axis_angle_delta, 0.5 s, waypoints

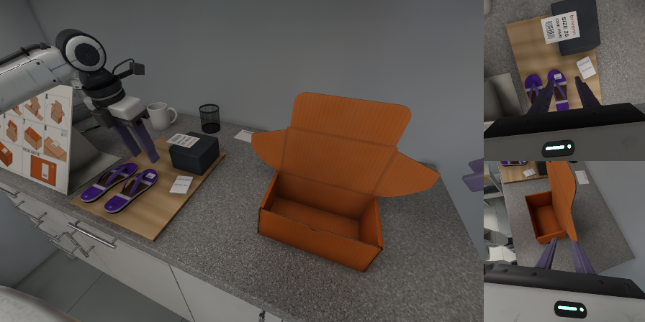R 513 -191 237, 25 53 -81, 92 -40 1, 39. L 444 461 120, 18 -1 -98, -2 -100 1, 55. Base. Head 25 38. Camera 148 36 445, 71 33 -61, 42 -91 0

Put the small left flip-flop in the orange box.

right position: 4.3 -2.2 0.8; rotation: -0.07 0.06 1.00 23.9
left position: -1.6 11.2 -1.2; rotation: 0.07 1.00 -0.03 10.5
base: 0.0 0.0 0.0
